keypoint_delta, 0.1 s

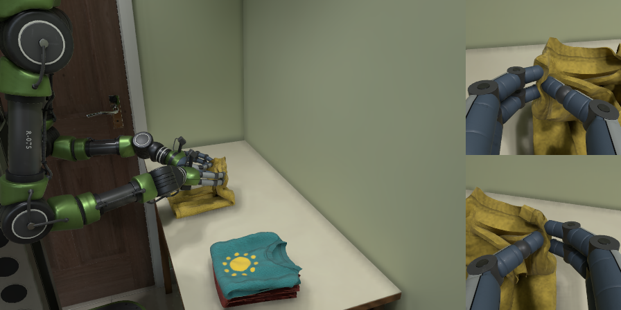R -55 538 1067, 84 28 47, 51 -13 -85, 1, tips 0 -8 143, 12 9 146, -12 10 146. L -97 538 1169, 92 28 27, 24 13 -96, 0, tips 0 7 143, 12 -9 146, -12 -8 145. Base. Camera 649, -1 40 92, 100 2 0

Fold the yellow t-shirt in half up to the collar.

R478528491508479497503479505t500506498i500494498m500493498 L478529490506479503505479503t500494498i500506498m500506498 B500500500
